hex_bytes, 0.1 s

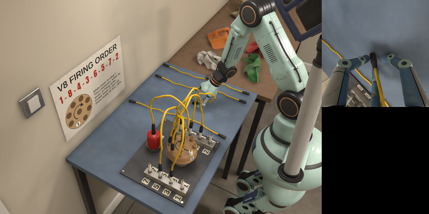R 202 1060 1157, -48 88 -1, 78 42 -46, 31, tips 0 -24 147, 20 12 147, -20 12 147. Base. Camera 1904, 1 69 73, 100 -1 0

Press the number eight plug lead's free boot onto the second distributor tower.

800800800800800800CAD800800800800800800800800800800800800
